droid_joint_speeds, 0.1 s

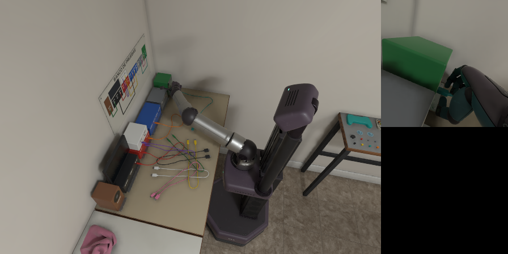R joints 13 73 -52 60 6 12 75, 642 -532 28, 37 -33 -87, 0 -93 36, 11, tips 17 28 106, 17 66 108, 6 44 74, -10 40 66, -21 39 59. Torso joints 586. Base. Camera 195 730 1220, 15 -61 -78, -97 -23 0

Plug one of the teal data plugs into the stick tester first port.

[0.00, -0.01, 0.01, 0.01, -0.02, 0.00, 0.01, 0.88, 0.000, 0.000, 0.000, 0.000, 0.000, 0.000, 0.000, 0.000, 0.000, 0.000, 0.000, 0.000, -0.002, 0.000, 0.010, 0.000, 0.000, 0.000, 0.00]
